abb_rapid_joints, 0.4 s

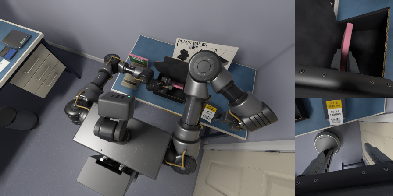R joints 127 -16 83 138 71 36 139, 307 -427 307, 0 0 -100, 0 -100 0, 110. L joints 72 11 -91 107 -42 -52 -126, 529 -99 92, 57 -54 -62, -74 -2 -67, 16. Torso joints 766. Base. Camera 51 -117 1023, 31 15 -94, 39 -92 -2
T_ROB_R: MoveAbsJ [127.2,-15.8,82.8,138.1,71.4,35.8,139.2], vmax, fine, tool0;
T_ROB_R: g_MoveTo 110.0;
T_ROB_L: MoveAbsJ [72.4,10.9,-91.2,107.5,-41.9,-52.3,-125.6], vmax, fine, tool0;
T_ROB_L: g_MoveTo 15.7;
Set_torso [765.5];
Set_base [0.0,0.0,0.0];

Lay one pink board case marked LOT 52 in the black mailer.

T_ROB_R: MoveAbsJ [127.2,-15.9,82.8,138.1,71.4,35.8,139.2], vmax, fine, tool0;
T_ROB_L: MoveAbsJ [71.4,11.2,-92.3,106.9,-38.6,-52.6,-128.5], vmax, fine, tool0;
T_ROB_L: g_MoveTo 31.2;
Set_base [0.1,0.0,0.0];
